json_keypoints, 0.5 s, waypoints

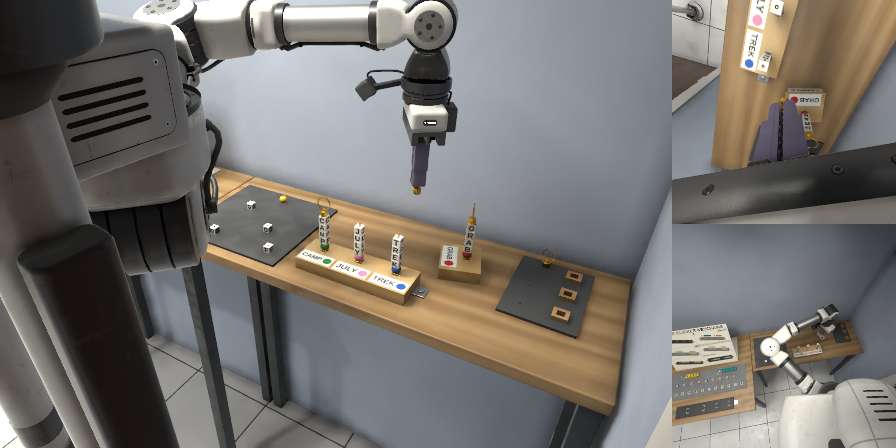R 656 -50 991, 0 0 -100, 78 63 0, 2. Base. Camera 50 -386 1323, 66 54 -52, 63 -77 -1
{"arm": {"points": [656.6, -49.7, 1111.2, 647.9, -57.0, 991.2, 664.8, -43.4, 991.2]}, "base": [0.0, 0.0, 0.000]}

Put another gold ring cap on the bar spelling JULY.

{"arm": {"points": [612.3, 25.7, 1070.7, 608.9, 15.6, 950.8, 614.4, 34.8, 950.7]}}
